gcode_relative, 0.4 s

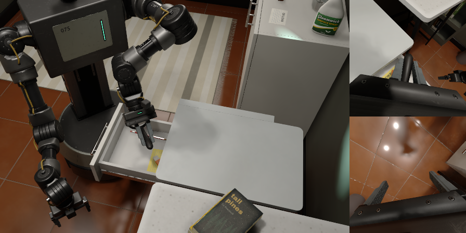R 577 -315 469, 0 0 -100, 0 100 0, 110. L 584 28 737, 72 -9 -69, -12 -99 0, 24. Camera 1219 -238 1708, -54 33 -77, 51 86 0

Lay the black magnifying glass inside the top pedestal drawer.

T1 G91 G1 X0.0 Y0.1 Z0.0
T2 G91 G1 X-34.2 Y-27.7 Z-77.0 A-0.2 B0.4 C-2.6 S0.0
